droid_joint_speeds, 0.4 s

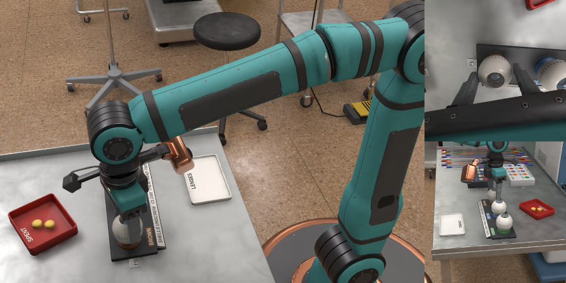R joints 19 -6 110 0 75 165, 564 -169 918, 0 0 -100, -7 -100 0, 62. Camera 807 457 1655, -45 -64 -63, -82 57 1

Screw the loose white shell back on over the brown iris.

[0.00, 0.00, -0.03, 0.00, 0.03, 0.00, 0.36]
